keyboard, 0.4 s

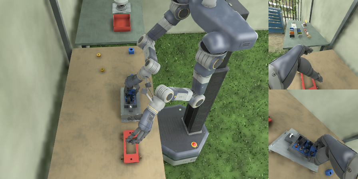R -26 1057 845, -2 100 2, -100 -1 -4, 21, tips 15 21 124, 15 70 125, 7 45 62, -10 43 56, -22 41 51. L -31 932 522, -75 66 -2, -1 3 100, 96, tips 15 12 123, 21 -106 124, 4 -106 125, -13 -107 122, -28 -104 102. Base. Camera 1154, -1 77 63, 100 1 0

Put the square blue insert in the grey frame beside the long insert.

R> f2 x2 thumb -1 -19 4 index -2 19 5
